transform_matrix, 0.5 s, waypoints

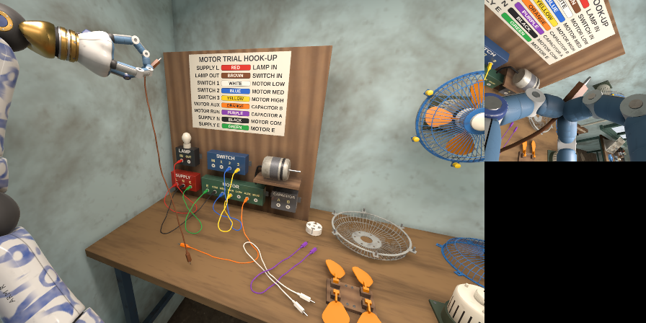R 395 129 587, 89 -42 -19, -28 -82 50, 1, tips 0 -9 133, 5 3 130, -8 6 133. Base. Camera -66 -306 547, 88 35 -33, 37 -93 2
matrix: 0.363 -0.277 0.890 0.395 0.397 -0.818 -0.416 0.129 0.843 0.504 -0.187 0.587; gripper: 0.001; thumb: 0.000 -0.009 0.133; index: 0.005 0.003 0.130; middle: -0.008 0.006 0.133
base: 0.000 0.000 0.000

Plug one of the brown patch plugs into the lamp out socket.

matrix: 0.415 -0.174 0.893 0.412 0.386 -0.856 -0.346 0.207 0.824 0.488 -0.288 0.534; gripper: 0.000; thumb: 0.000 -0.004 0.130; index: 0.001 0.001 0.128; middle: -0.001 0.000 0.128
